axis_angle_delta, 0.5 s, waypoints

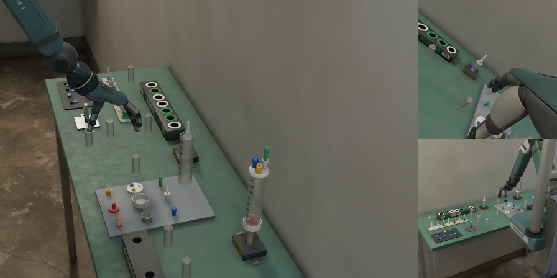R 563 7 163, 0 -1 -100, 100 0 0, 96, tips 15 -12 123, 21 106 124, 4 106 125. Base. Camera 497 -1267 980, 21 81 -56, 98 -21 6

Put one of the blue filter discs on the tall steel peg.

gripper: 7.4; index: -0.5 0.0 0.0; middle: 0.1 -6.1 -3.8
